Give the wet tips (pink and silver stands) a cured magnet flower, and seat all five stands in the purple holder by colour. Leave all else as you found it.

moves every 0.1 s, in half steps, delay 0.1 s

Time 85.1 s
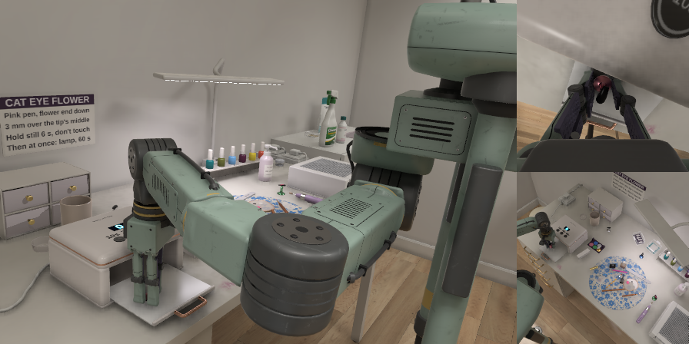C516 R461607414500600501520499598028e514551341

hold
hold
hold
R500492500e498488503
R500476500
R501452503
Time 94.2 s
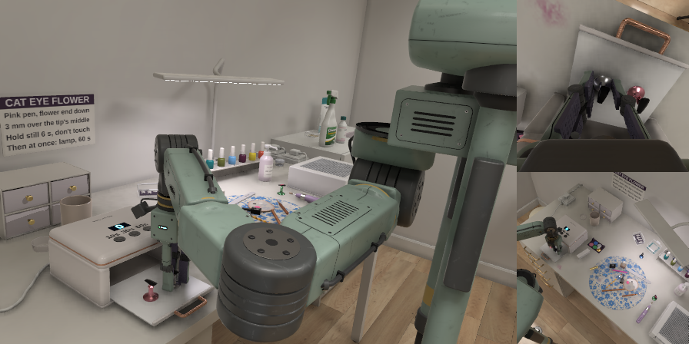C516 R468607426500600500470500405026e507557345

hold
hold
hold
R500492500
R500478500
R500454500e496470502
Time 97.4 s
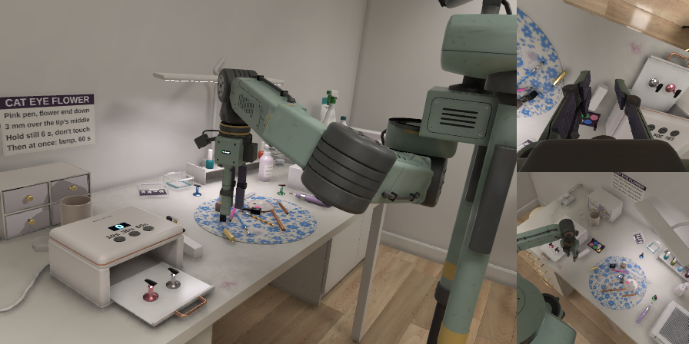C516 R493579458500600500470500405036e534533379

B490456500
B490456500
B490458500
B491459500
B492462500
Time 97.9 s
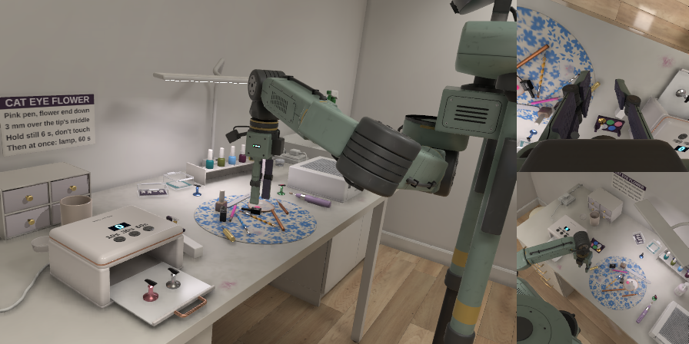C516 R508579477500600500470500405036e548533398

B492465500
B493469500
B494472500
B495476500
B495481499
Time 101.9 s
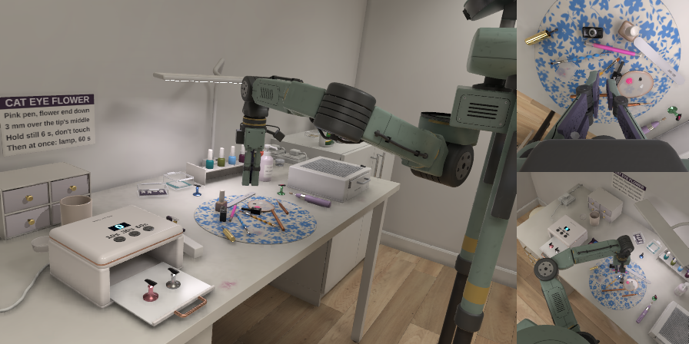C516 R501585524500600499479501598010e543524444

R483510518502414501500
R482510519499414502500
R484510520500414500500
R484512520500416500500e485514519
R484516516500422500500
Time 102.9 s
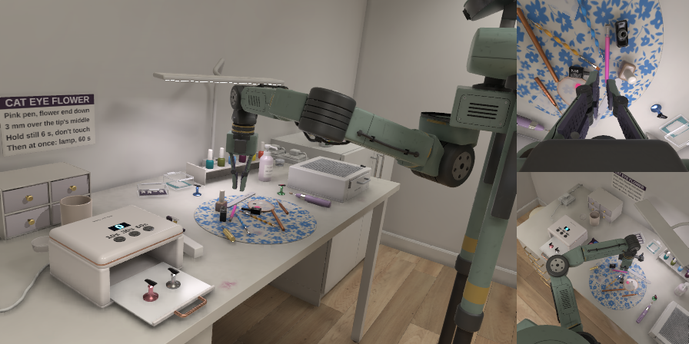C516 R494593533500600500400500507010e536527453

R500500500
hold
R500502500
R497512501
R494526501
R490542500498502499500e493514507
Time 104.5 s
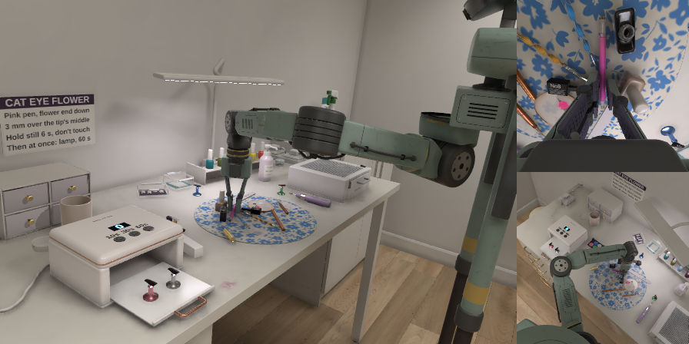C516 R492609533501600500400501508010e534536455

R500500500500500500497
hold
hold
R500500500502500501497
hold
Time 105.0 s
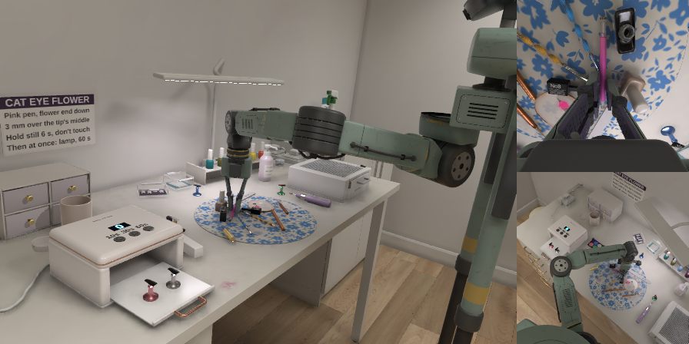C516 R492609533500600500400500508008e534536455

R500500500500500500500
R499494502
R499480502
R502464497499504502500
R510454490495510504500e511466495
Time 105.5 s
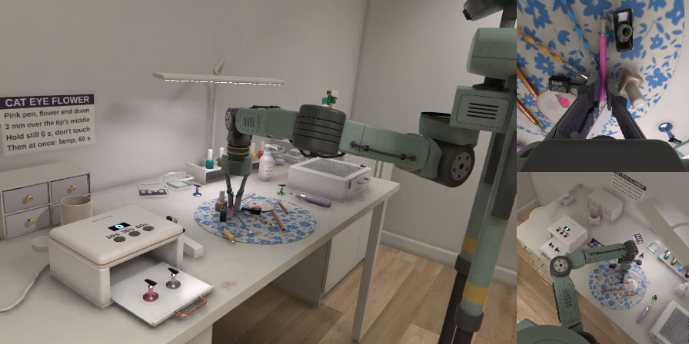C516 R492605533500600500400500509008e534534454

R523450477491522506500e518454488
R537448460484538509500
R544450438478552511500
R537456424470562511500e533480455
R520466417464570510500
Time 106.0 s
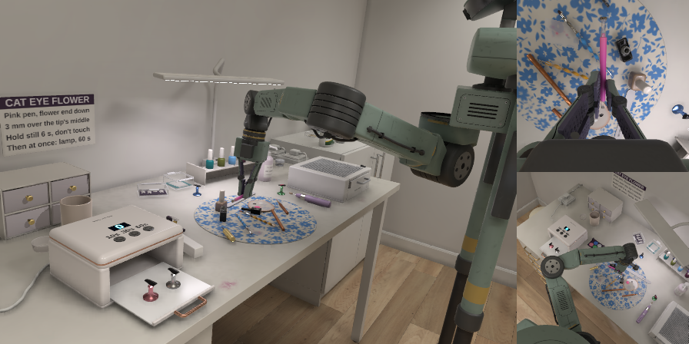C516 R500593523490599488408495539008e540524449

R497480418459572506500
R482488423456570501500
R476494425453568497500e510498485
R475494430450566495500e509498487
R482494434450564492500
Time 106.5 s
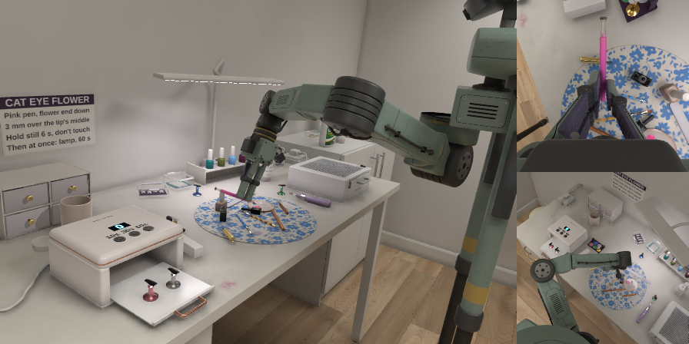C516 R497589503471589465449517585008e546521441

R486490435446562487500
R489490437446560483500e512492489
R491488436443558481500e513492487
R492488437443554478500e517480492
R492486437441550477500e516486491
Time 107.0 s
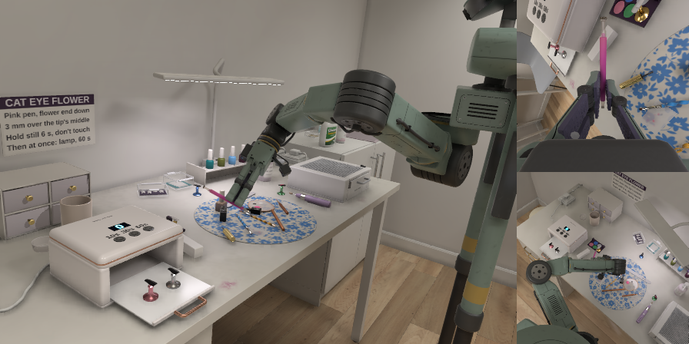C516 R494587486456571445503562579008e550518438

R491486436438550474500e516490487
R487490438440546471500e513496487
R487488438436542469500e512498486
R487490438435538468500e512498486
R488490436433536467500e513500487
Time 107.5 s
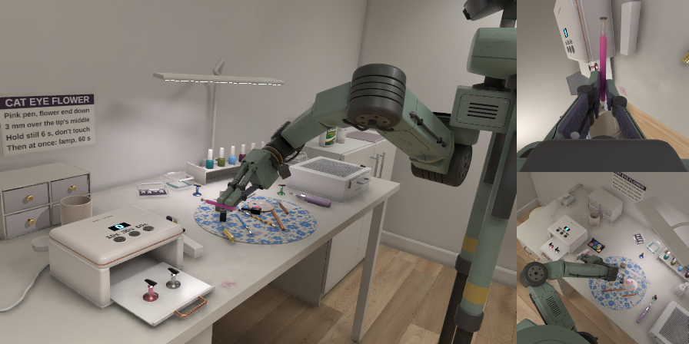C516 R491583469445549432546585524008e554515435

R489490437433532464500e513504485
R489492437432530461500e513510480
R485490437432526461500e515508478
R480488430431522463500e518514474
R466484421431520463500e525520466
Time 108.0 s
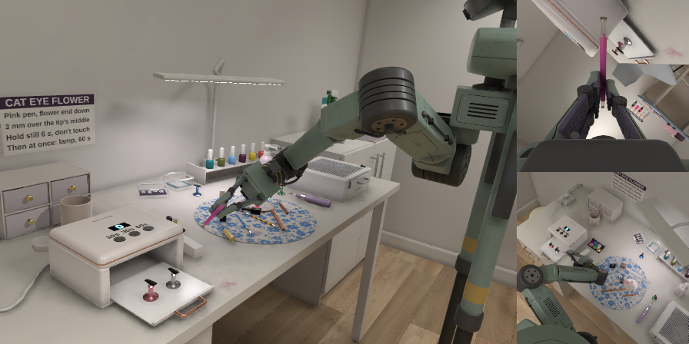C516 R487581452437524426569560461008e558516430

R450482413434516462500e530526460
R442482415439512466500e526528465
R441486423448508470500e519528472
R453496444461506479500e511526481
R473506469477504487500e503522488
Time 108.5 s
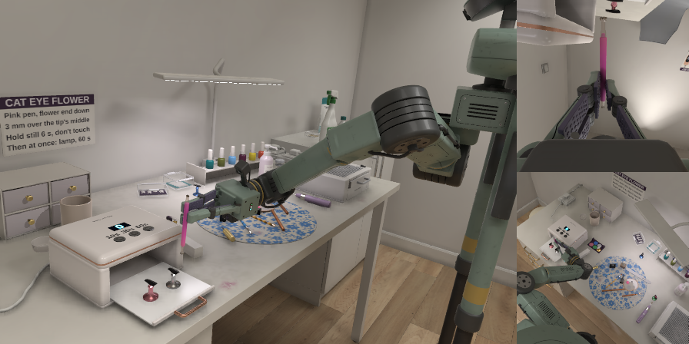C516 R474577431433503426574508434008e564522422

R486510488487504494500e500516493
R493506496
R498502499500500500500
hold
hold
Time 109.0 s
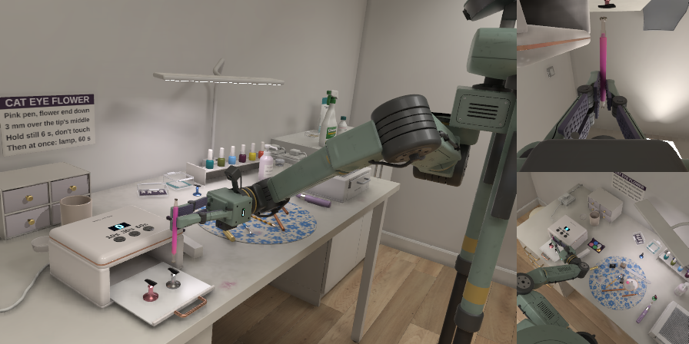C516 R471578428432500427573500432008e564526420

R499508504e498514496
R500516507e498524492
R501518506e500530490
R500514500e502526489
Re503516492
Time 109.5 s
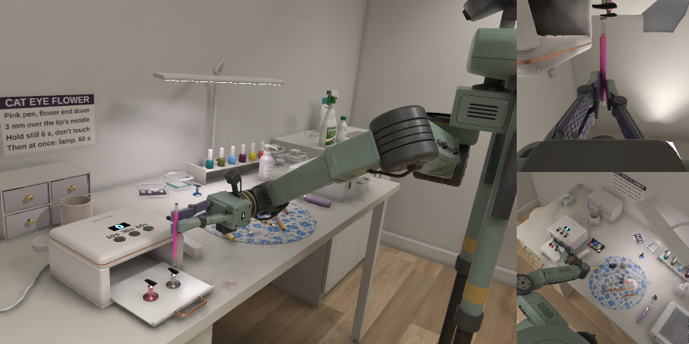C516 R471581429432500427573500432008e564530419

hold
hold
hold
hold
hold
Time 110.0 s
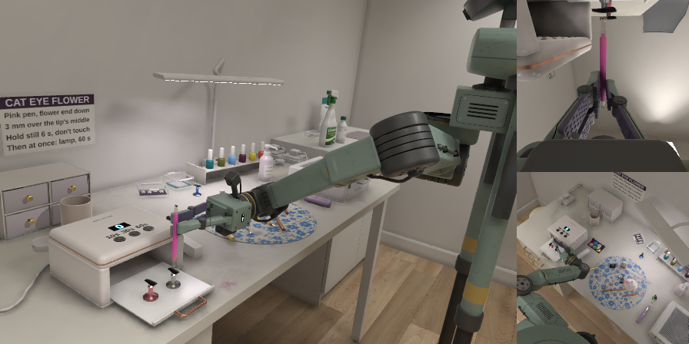C516 R471581429432500427573500432008e564532418

hold
hold
hold
hold
hold
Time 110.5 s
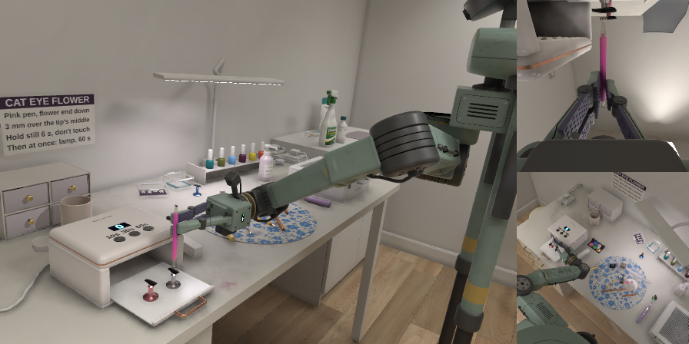C516 R471581429432500427573500432008e564532418

hold
hold
hold
hold
hold
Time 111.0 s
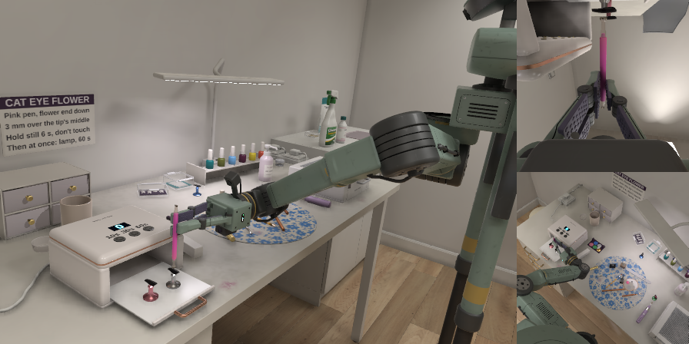C516 R471581429432500427573500432008e564532418

hold
hold
hold
hold
hold
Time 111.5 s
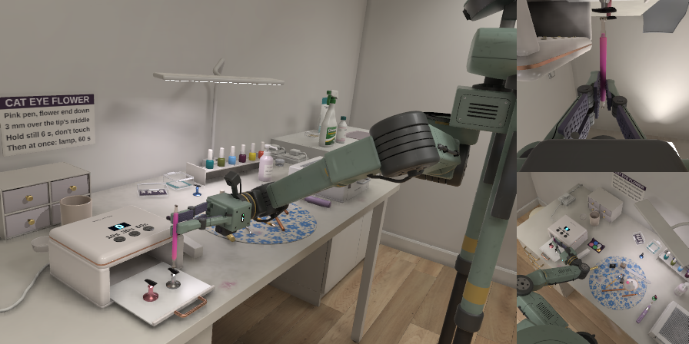C516 R471581429432500427573500432008e564532418

hold
hold
hold
hold
hold
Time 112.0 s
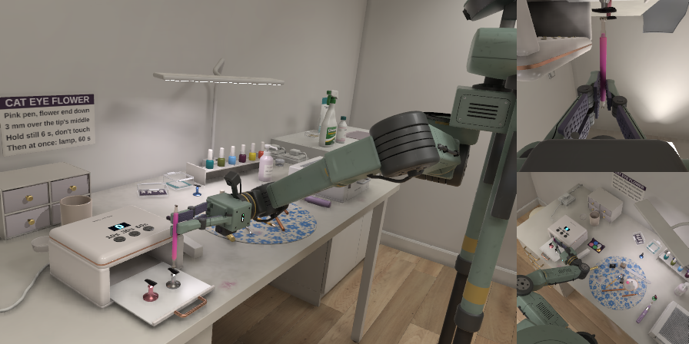C516 R471581429432500427573500432008e564532418

hold
hold
hold
hold
hold
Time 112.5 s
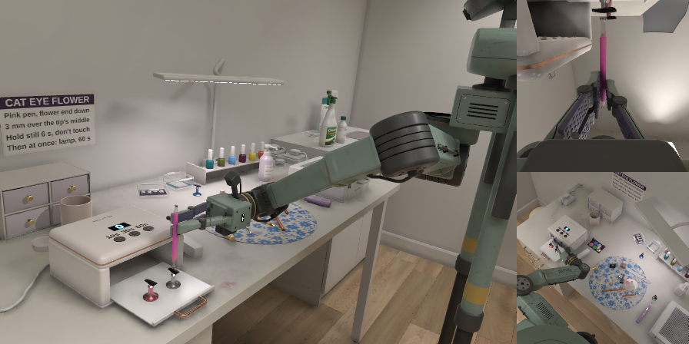C516 R471581429432500427573500432008e564532418

hold
hold
hold
hold
hold
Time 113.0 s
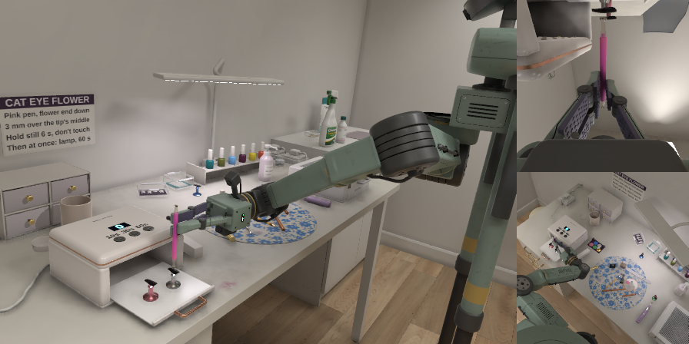C516 R471581429432500427573500432008e564532418

hold
hold
hold
hold
hold
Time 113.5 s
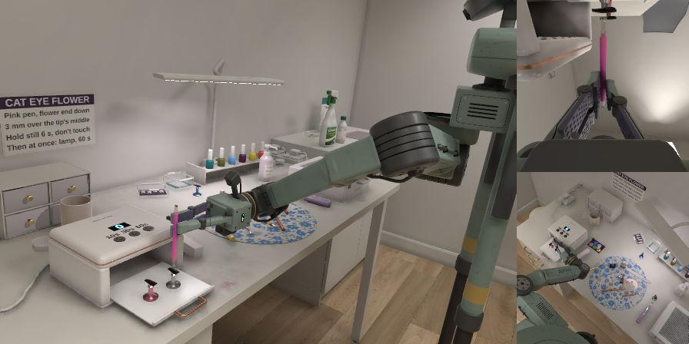C516 R471581429432500427573500432008e564532418

hold
hold
hold
hold
hold
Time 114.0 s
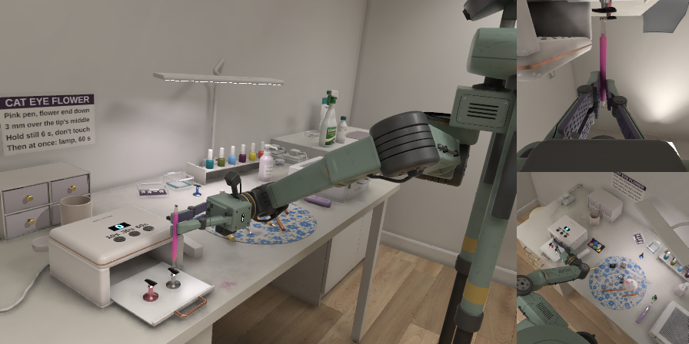C516 R471581429432500427573500432008e564532418

hold
hold
hold
hold
hold
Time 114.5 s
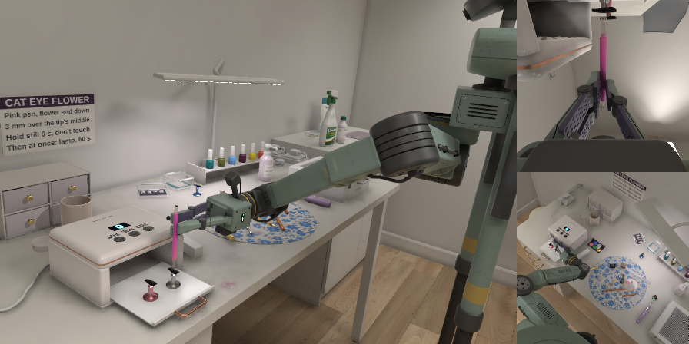C516 R471581429432500427573500432008e564532418

hold
hold
hold
hold
hold
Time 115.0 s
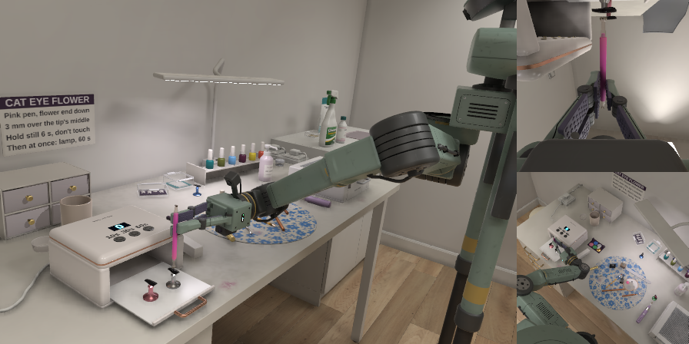C516 R471581429432500427573500432008e564532418

hold
hold
hold
hold
hold
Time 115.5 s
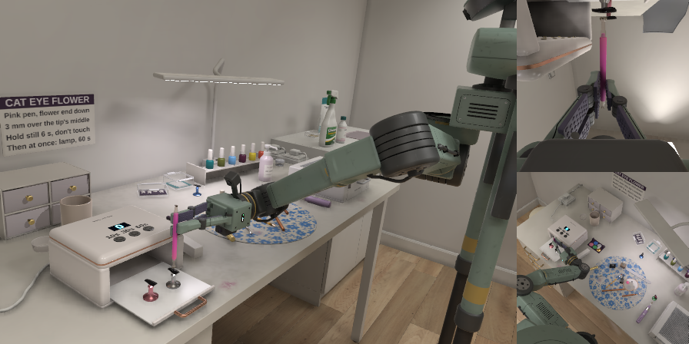C516 R471581429432500427573500432008e564532418

hold
hold
hold
hold
hold
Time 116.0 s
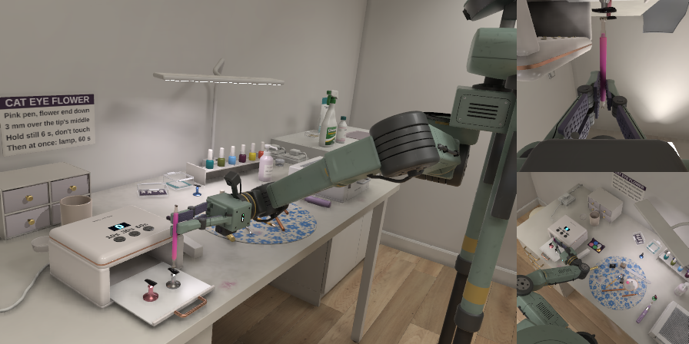C516 R471581429432500427573500432008e564532418

hold
hold
hold
hold
hold
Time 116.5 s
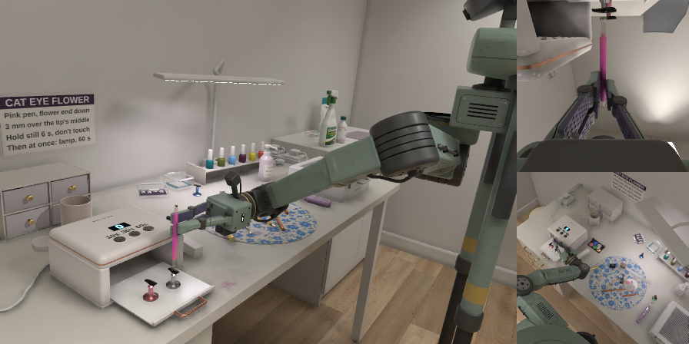C516 R471581429432500427573500432008e564532418

hold
hold
hold
hold
hold
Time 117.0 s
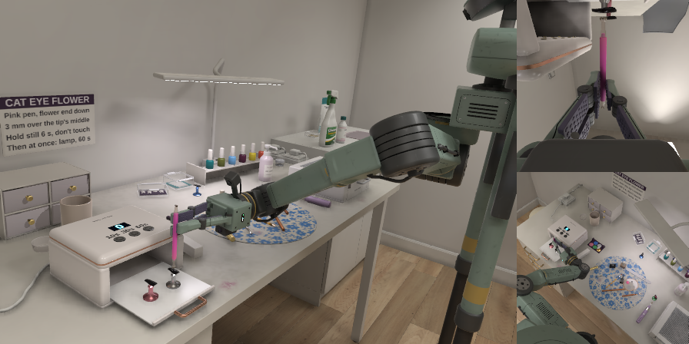C516 R471581429432500427573500432008e564532418

hold
hold
hold
hold
hold
